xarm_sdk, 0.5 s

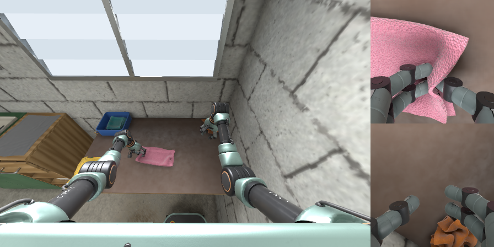R 578 -135 207, 4 14 -99, 71 69 12, 30, tips 0 -24 145, 12 23 146, -12 23 146. L 537 319 20, -1 -21 -98, 11 97 -21, 0, tips 0 8 142, 12 -8 144, -12 -8 145. Base. Head 0 50. Camera 131 2 858, 64 0 -77, 0 -100 0
right.set_servo_cartesian([578.3, -135.1, 207.1, 172.8, -4.0, 134.8])
right.set_gripper_position(202)
right.move_thumb(0.0, -24.3, 145.2)
right.move_index(11.5, 22.8, 146.4)
right.move_middle(-11.5, 22.8, 146.4)
left.set_servo_cartesian([537.0, 318.9, 20.0, -168.0, 0.5, 173.9])
left.set_gripper_position(0)
left.move_thumb(0.0, 8.4, 142.4)
left.move_index(11.5, -7.5, 144.4)
left.move_middle(-11.5, -7.6, 144.5)
base.move(0.0, 0.0, 0.0)
head.move(0.0, 50.1)

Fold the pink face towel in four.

right.set_servo_cartesian([578.5, -135.1, 206.8, 172.8, -4.0, 134.8])
right.set_gripper_position(203)
right.move_thumb(0.0, -24.4, 145.2)
right.move_index(11.5, 22.9, 146.3)
right.move_middle(-11.5, 22.9, 146.4)
left.set_servo_cartesian([532.7, 306.0, 50.8, -167.9, -0.4, 173.6])
left.move_thumb(0.0, -15.3, 128.4)
left.move_index(11.5, 11.5, 134.4)
left.move_middle(-11.5, 11.2, 134.4)
base.move(-0.1, 0.0, 0.0)
head.move(0.0, 50.0)
